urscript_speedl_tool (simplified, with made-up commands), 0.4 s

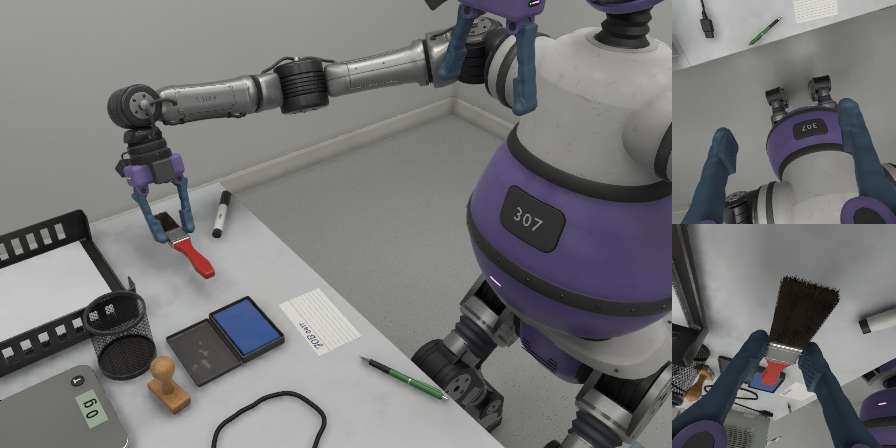R -272 631 835, 24 91 -34, 77 4 63, 33. L 174 293 665, 0 100 0, -59 0 80, 100. Camera 697, 0 60 80, 100 -1 0

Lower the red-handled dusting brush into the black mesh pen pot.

right: speedl(in_tool([-0.091, -0.037, -0.135, 0.13, 0.51, -0.43]), a=5)
right: rq_move(196)
left: speedl(in_tool([0.000, 0.000, 0.000, 0.00, 0.00, 0.00]), a=5)
left: rq_move(0)
